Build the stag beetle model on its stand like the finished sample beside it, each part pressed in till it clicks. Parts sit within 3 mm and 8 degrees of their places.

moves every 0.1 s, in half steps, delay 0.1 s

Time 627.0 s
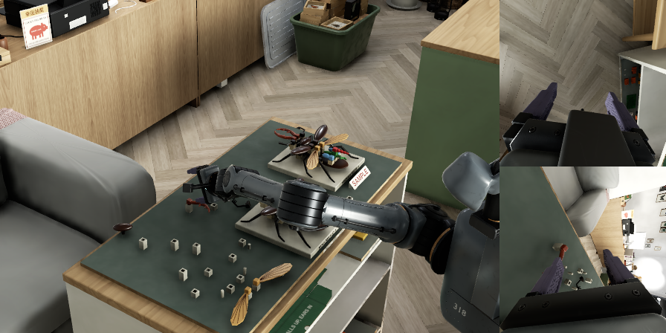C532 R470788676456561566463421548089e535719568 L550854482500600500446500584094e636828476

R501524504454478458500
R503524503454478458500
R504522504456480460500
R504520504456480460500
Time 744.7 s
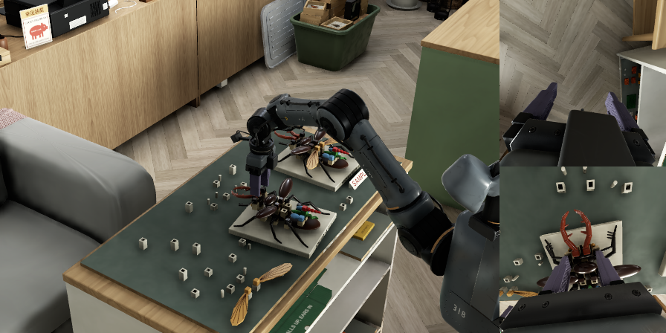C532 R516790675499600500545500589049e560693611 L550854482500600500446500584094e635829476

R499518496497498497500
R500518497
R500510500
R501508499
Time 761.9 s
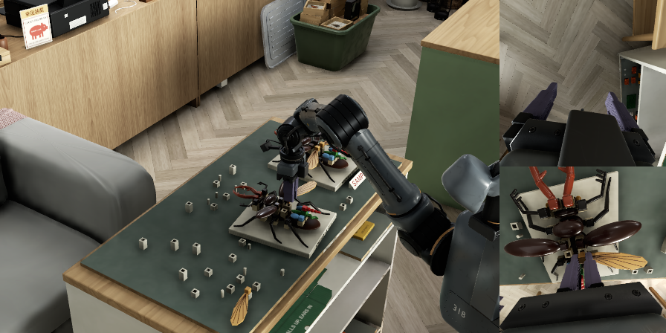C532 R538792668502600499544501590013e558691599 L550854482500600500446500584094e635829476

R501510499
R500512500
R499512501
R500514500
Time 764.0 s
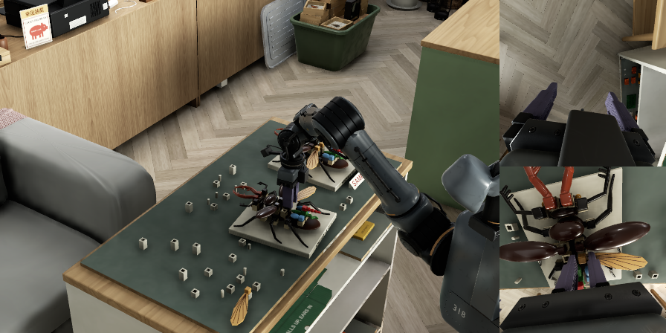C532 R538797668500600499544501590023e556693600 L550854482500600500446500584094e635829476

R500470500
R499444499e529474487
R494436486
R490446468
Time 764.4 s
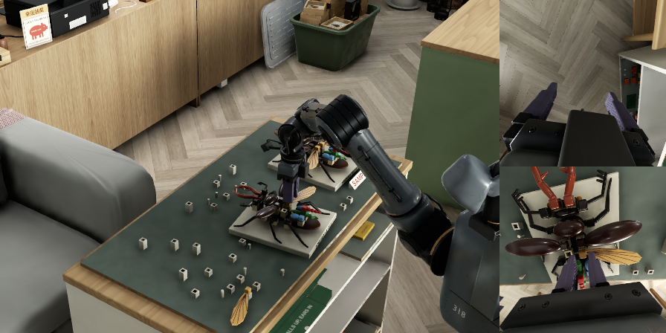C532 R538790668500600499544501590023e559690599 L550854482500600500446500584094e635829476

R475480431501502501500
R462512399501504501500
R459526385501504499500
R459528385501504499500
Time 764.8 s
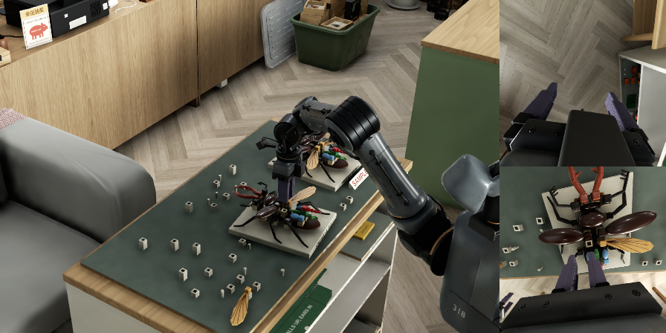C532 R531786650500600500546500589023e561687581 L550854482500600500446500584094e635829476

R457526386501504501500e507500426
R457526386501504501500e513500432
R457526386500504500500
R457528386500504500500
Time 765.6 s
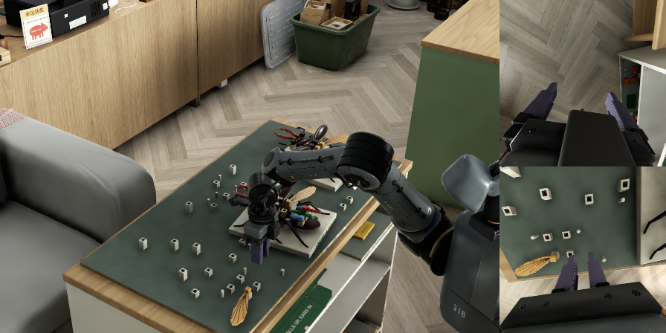C532 R513798600500600503551498586023e565691551 L550854482500600500446500584094e635829476

R476514435e505506483
R491504480
hold
hold
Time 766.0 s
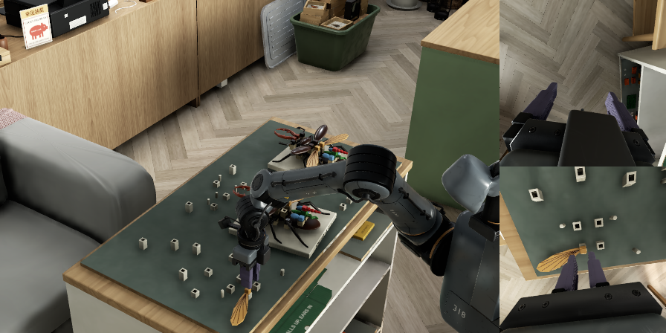C532 R508801588499600504552497585023e566692549 L550854482500600500446500584094e635829476

hold
hold
R497504503496504493500
R496508504493508490500
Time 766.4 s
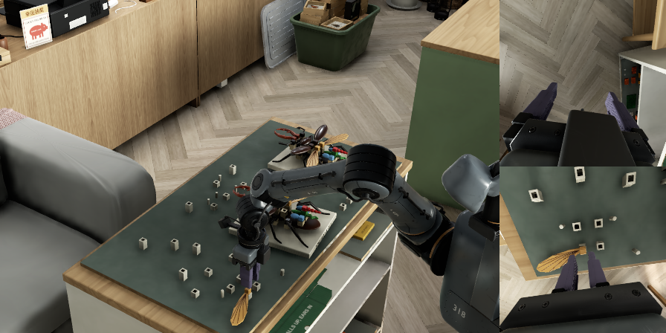C532 R508801588500600503552498585023e565692550 L550854482500600500446500584094e635829476

R496516504494506494500
R499522501
R501528499
R503530497
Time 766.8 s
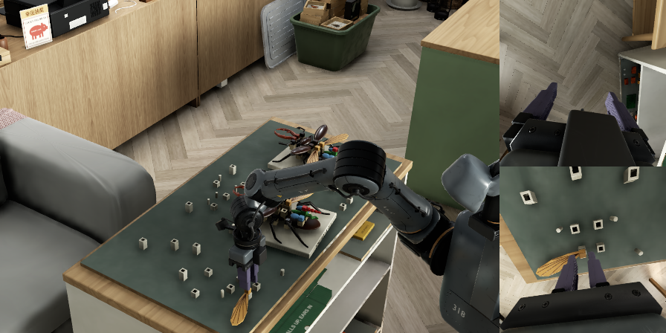C532 R508805589504600499555498583023e560694553 L550854482500600500446500584094e635829476

R501524499
R501514501
hold
R500502500
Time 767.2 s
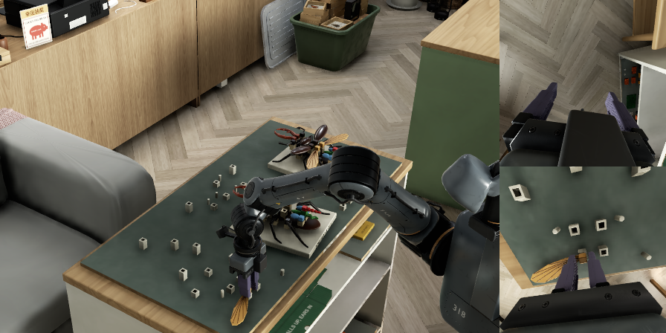C532 R508809589504600499555498583023e559696553 L550854482500600500446500584094e635829476

R500500500500500500477
hold
hold
hold
hold
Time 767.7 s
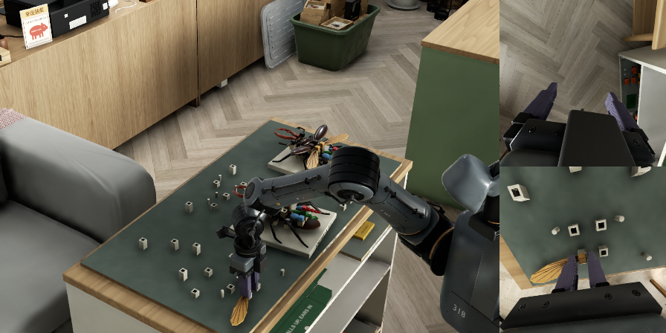C532 R508809589504600499555498583014e559696553 L550854482500600500446500584094e635829476

hold
hold
R500492500
R500484500
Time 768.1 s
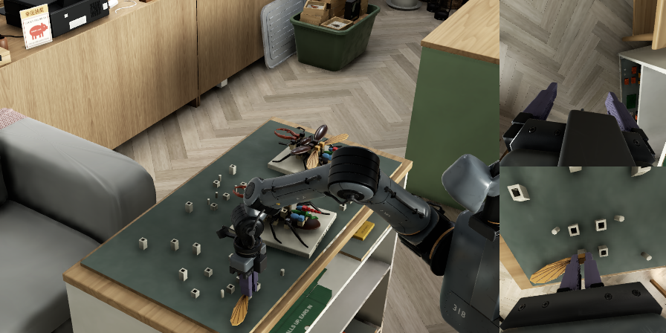C532 R508808589504600499555498583013e559695553 L550854482500600500446500584094e635829476

R500476500
R500474500
R500482500
hold
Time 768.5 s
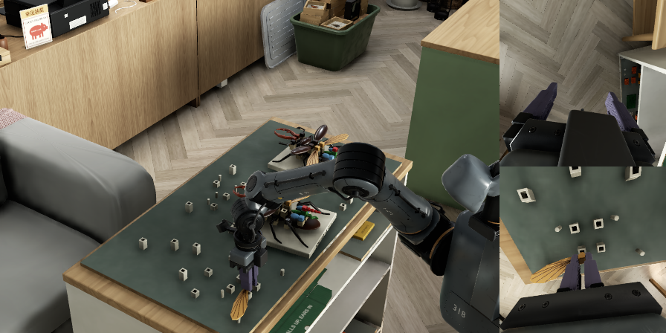C532 R508804589504600499555498583013e562693553 L550854482500600500446500584094e635829476

hold
hold
R515486542500498500500
R531472589500496500500
R537468606500496500500e501480545
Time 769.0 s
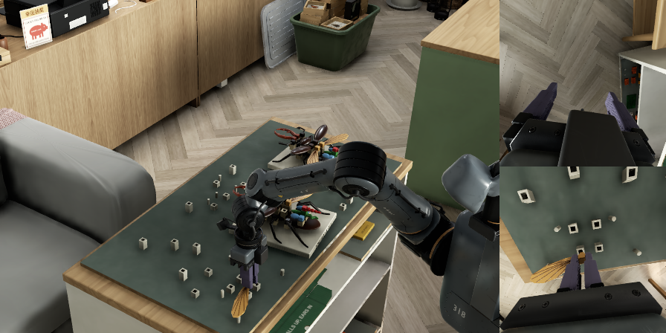C532 R510801595504600499554499584013e562692556 L550854482500600500446500584094e635829476

R538468604500496500500
R538468601500496500500
R537470600500494500500
R538468601
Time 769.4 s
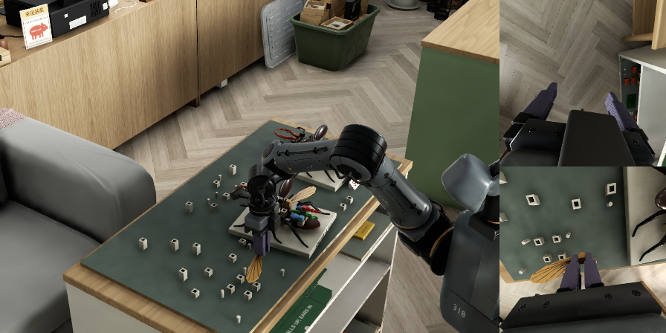C532 R519794618503600499552499586013e561688566 L550854482500600500446500584094e635829476

R537468603500496500500
R537468603501496499500
R538468601501496499500e502494561
R537470600500494500500
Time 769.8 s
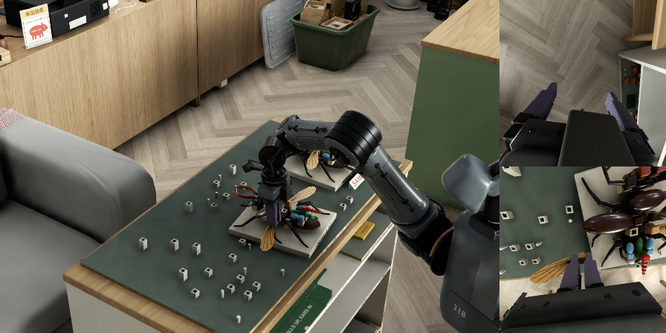C532 R527787641504600499549499587013e561687579 L550854482500600500446500584094e635829476

R535474596
R528492577501496501500
R518516551
R507542524501498501500
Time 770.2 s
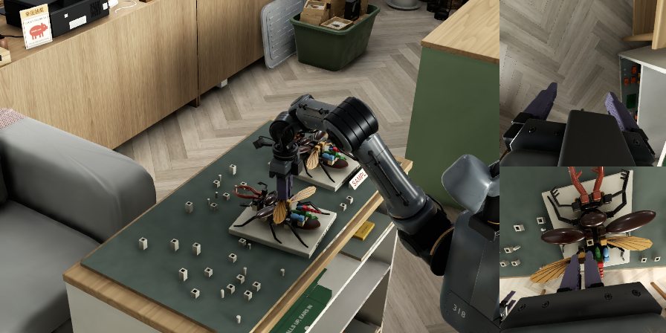C532 R534784659503600499545499589013e560688591 L550854483500600500446500584094e635829476

R500554508501498501500
R499536501
R500512500
hold
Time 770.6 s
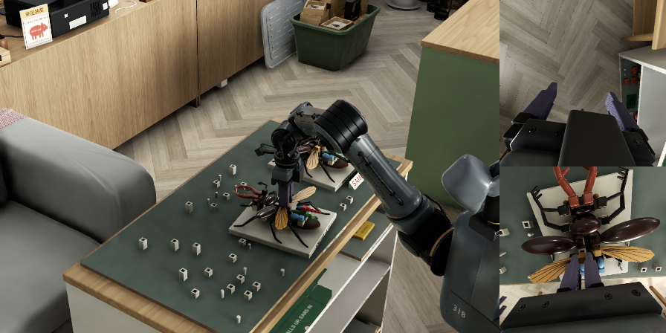C532 R534792661502600500545499590013e556691593 L550854482500600500446500584094e635829476

hold
R499504499500500503500
R499508499501500504500
R500510497
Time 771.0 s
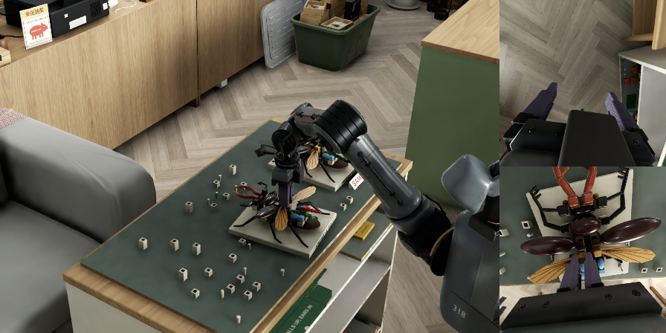C532 R534793661501600500545500589013e556691593 L550854482500600500446500584094e635829476

R501510499
R500512500
R500516500
R500526500
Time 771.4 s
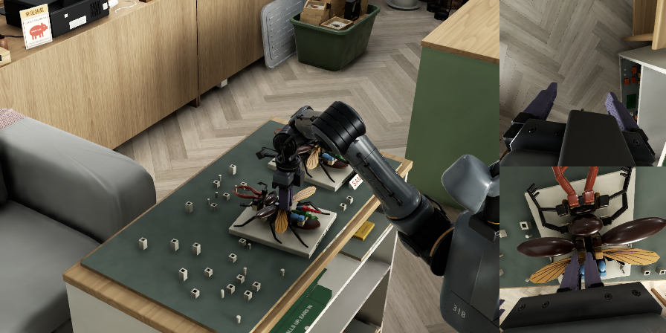C532 R534795661501600501545499590013e555693593 L550854482500600500446500584094e635829476

R500534500
R500534500499500501500
R501530499
R503516497
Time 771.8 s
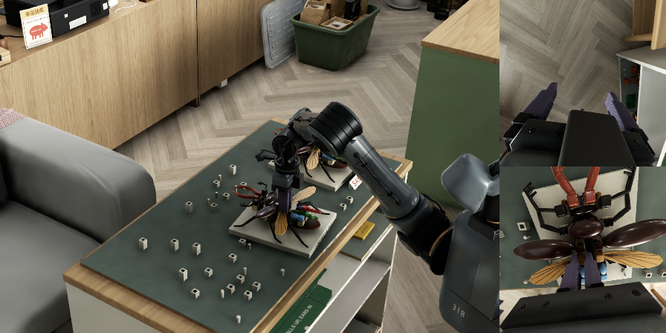C532 R534797661500600500544500590013e554693594 L550854483500600500446500584094e635829476

R501502499
R501498499
R501496499
hold
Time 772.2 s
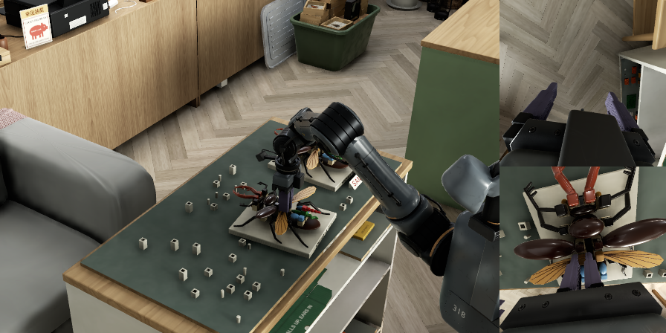C532 R534796661500600500544500590013e555693594 L550854482500600500446500584094e635830476

hold
hold
R500498500e506494503
hold
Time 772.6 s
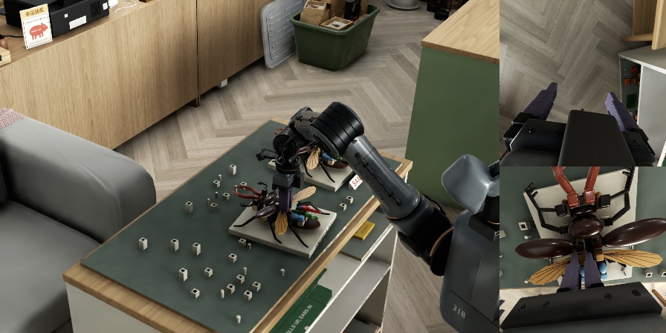C532 R534796661500600500544500590013e555692594 L550854482500600500446500584094e635829476

R500498500
hold
hold
R501484499
R503472500
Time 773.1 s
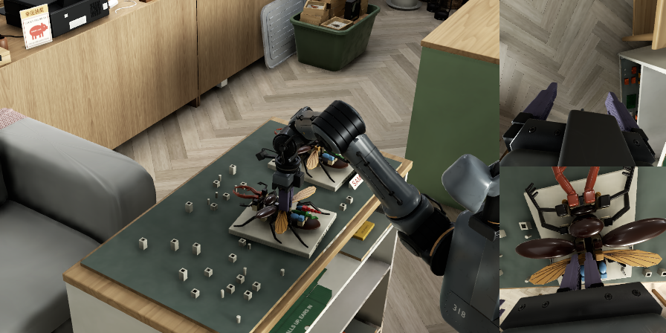C532 R534795661500600500544500590013e556691593 L550854482500600500446500584094e635829476

R503480500
hold
hold
R497504500501500504500
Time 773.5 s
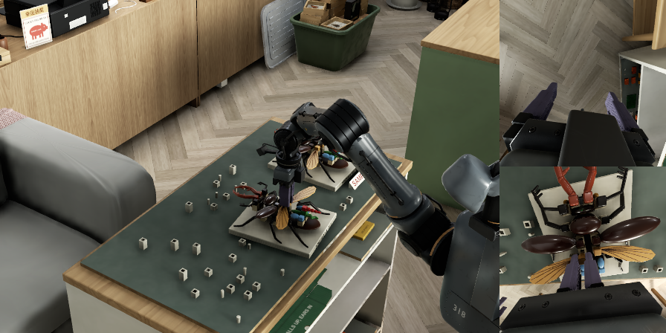C532 R535792661500600500544500590013e557690593 L550854482500600500446500584094e635829476

R496508501502498507500
R497510503503498506500
R499508501501500501500
R500510500
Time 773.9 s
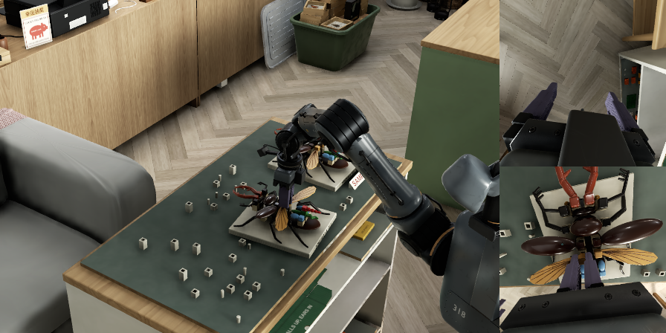C532 R534793662497600501544500590013e557691593 L550854482500600500446500584094e635829476

R500512500
R500512500
R500514500
R500526500
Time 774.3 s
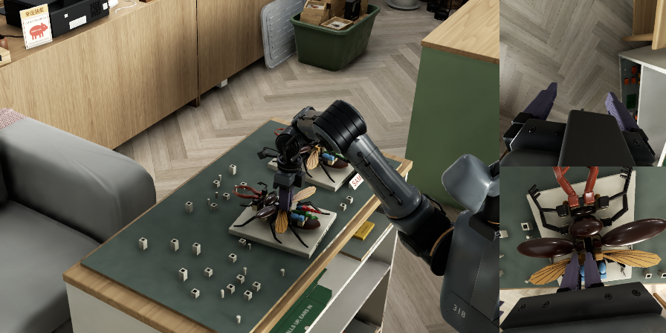C532 R534796661497600501544500590013e555692593 L550854482500600500446500584094e635829476

R499536501
R499538499
R500534500
R500518500
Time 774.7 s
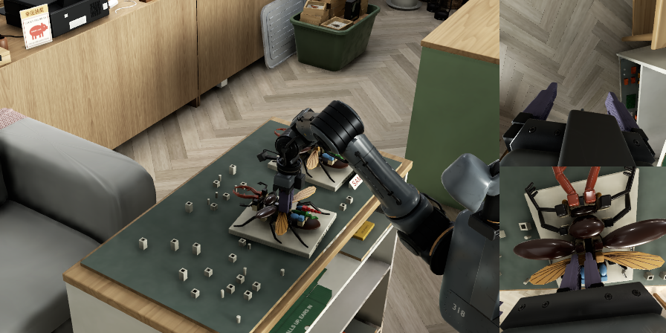C532 R534797661497600501544500590013e555692593 L550854483500600500446500584094e635829476

R500502500
R500498500
R499496501
hold
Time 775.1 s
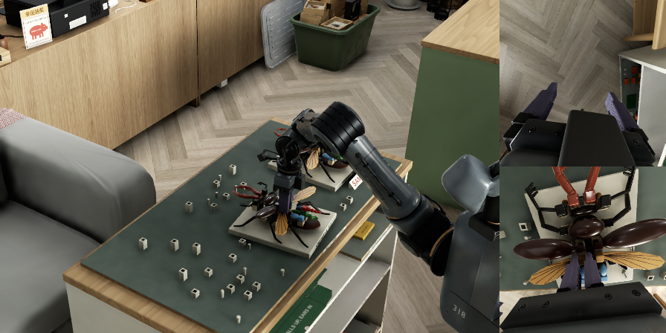C532 R534797661497600501544500590013e555692593 L550854482500600500446500584094e635829476

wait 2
R499498501
R499500499500500500510
R499502499500500500506
hold
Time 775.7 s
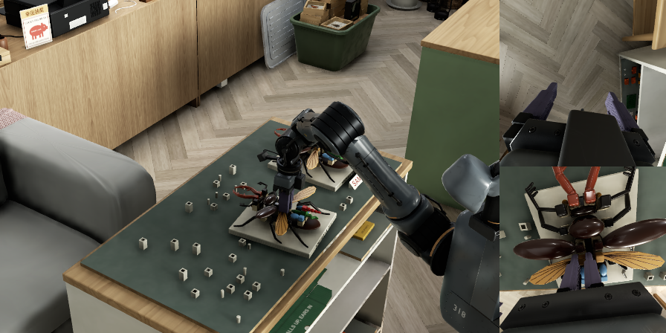C532 R534797661497600501544500590013e555692593 L550854482500600500446500584094e635829476

hold
hold
hold
R500498500
R501474499499502501500
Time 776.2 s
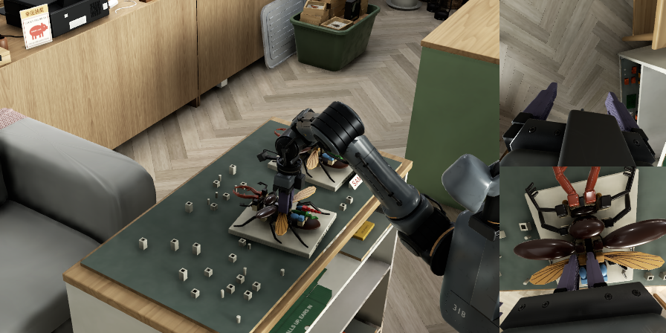C532 R534797661497600501544500590019e555692593 L550854482500600500446500584094e635829476

R503446500499502501540
R501426501499500501540e538468487
R501416501500500500540e544466487
R500410500500500500540e545468488
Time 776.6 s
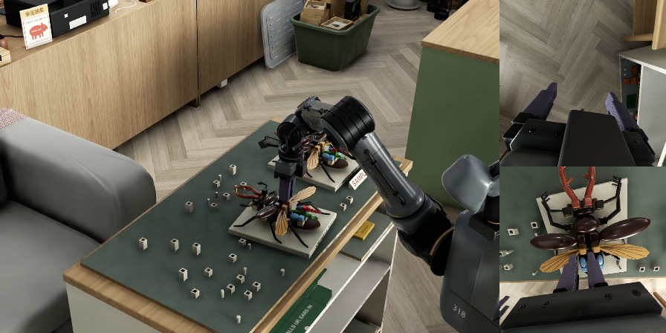C532 R534784661496600500544501590027e560688591 L550854482500600500446500584094e635829476

R500416500500500500540e542472491
R501448501500500500540
R501484501500500500531
hold
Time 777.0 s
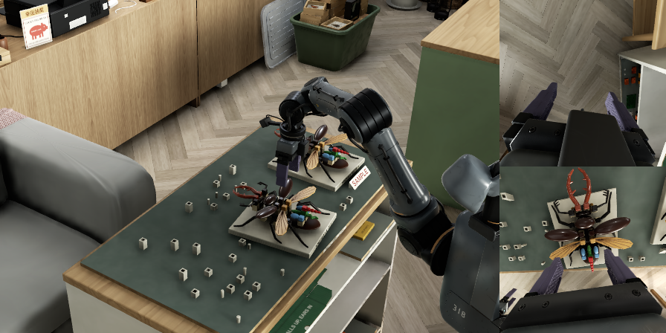C532 R535770662496600501544501590092e568682589 L550854482500600500446500584094e635829476

R499502499
hold
hold
hold
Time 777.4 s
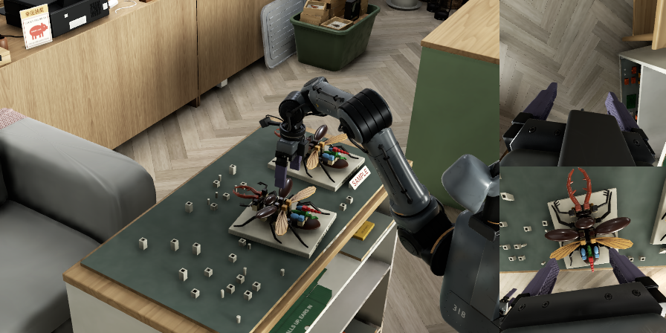C532 R534770661496600501544501590094e568682589 L550854482500600500446500584094e635829476

hold
hold
hold
hold
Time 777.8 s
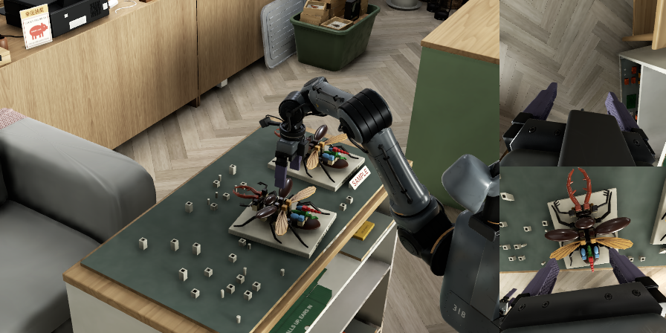C532 R534770661496600501544501590094e568682589 L550854482500600500446500584094e635829476

hold
hold
hold
hold
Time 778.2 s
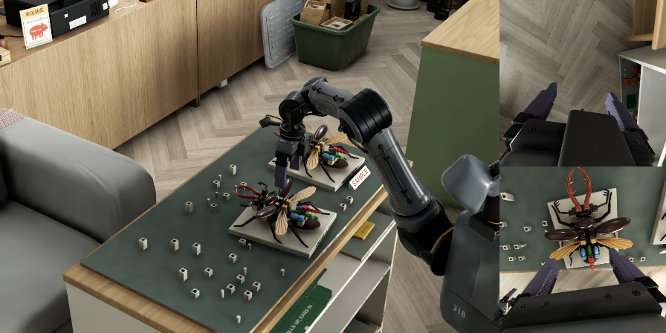C532 R534770661496600501544501590094e568682589 L550854482500600500446500584094e635829476

done
